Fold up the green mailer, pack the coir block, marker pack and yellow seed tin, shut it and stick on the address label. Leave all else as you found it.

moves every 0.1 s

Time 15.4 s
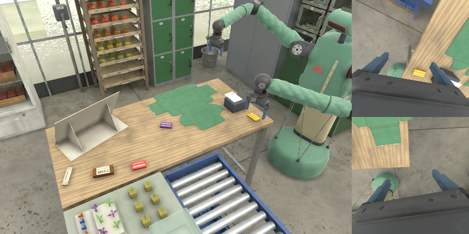C539 R579721733500600500437500578110e669658823 L617732552500600500437500577110e738701521

R502498500 L502498500
R502497500
R502494500e492501496 L501495500e494499505
R502491500e492497496 L501491500e494495505
R502487500e492493496 L502487500e494491505
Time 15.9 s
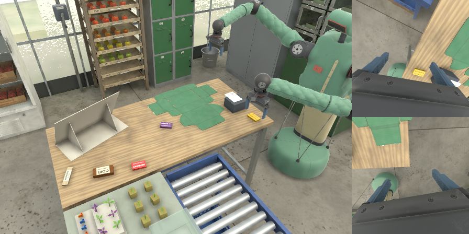C539 R579720733500600500437500578110e669656823 L616731552500600500437500577110e737699521

R502484501e492490496 L502484500e494488505
R502480501e492487496 L502481500e494485505
R502476500e492485496 L501477500e493482505
R502474500e492485496 L502475500e493481505
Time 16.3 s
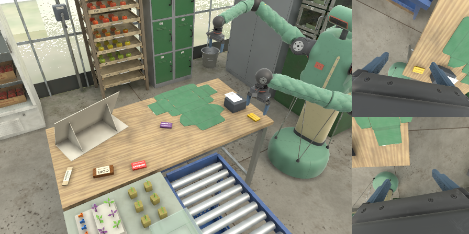C539 R579712733500600500437500578110e669649823 L617723552500600500437500577110e738692521

R502475500e492485496 L502475500e493481505
R502478500e492484496 L501478500e493482505
R502478500e491484496 L501479500e493482505
R501476500e491482496 L501477500e493480505
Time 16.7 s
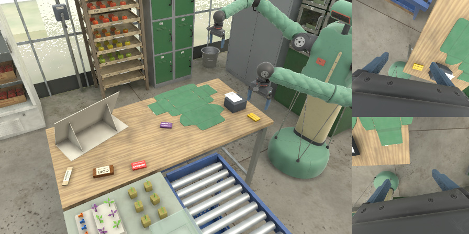C539 R579703733500600500437500578110e669641823 L616714552500600500437500577110e737683521

R502474500e492481496 L502474500e494479505
R502477500e492483496 L502477500e494481505
R502478500e492484496 L502479500e494482505
R502478500e491485496 L502479500e493482505
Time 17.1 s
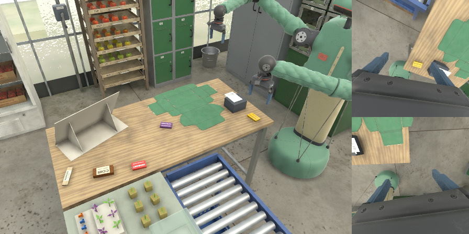C539 R579694733500600500437500578110e669631823 L617705552500600500437500577110e738674521

R502476500e492483496 L502476500e493481505
R502476500e492483496 L502476500e493480505
R502478500e492484496 L502478500e493482505
R502479500e491485496 L502479500e493483506
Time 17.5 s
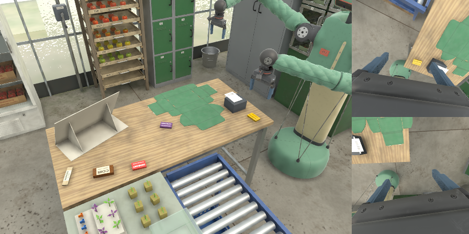C539 R579686733500600500437500578110e669623823 L617697552500600500437500577110e738665521

R502478500e491483496 L501478500e493481506
R502476500e491483496 L501477500e493480506
R502476501e491483496 L502477500e493481506
R503475501e492482496 L502476500e493480505
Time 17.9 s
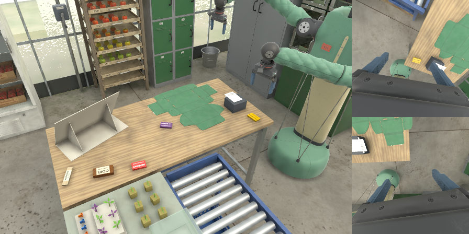C539 R578676733500600500437500578110e669613823 L616687552500600500437500577110e738656521

R503477500e491482496 L502477500e493480505
R502475500e491482495 L502476500e493479506
R502477500e491484495 L502477499e493481506
R502479500e491486495 L502479499e493483506
